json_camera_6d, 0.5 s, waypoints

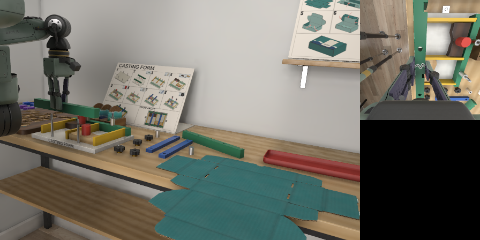R -401 -57 993, -6 97 22, 46 -17 87, 21. Base. Camera 1173, 6 -97 -22
{"arm": {"position": [-0.401, -0.057, 0.993], "rotation": [-0.886, -0.149, 0.439, 0.460, -0.167, 0.872], "gripper": 0.021}, "base": [0.000, 0.000, 0.000]}

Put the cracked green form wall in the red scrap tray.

{"arm": {"position": [-0.400, -0.058, 0.993], "rotation": [-0.886, -0.150, 0.439, 0.461, -0.167, 0.872], "gripper": 0.000}, "base": [0.000, -0.048, 0.000]}
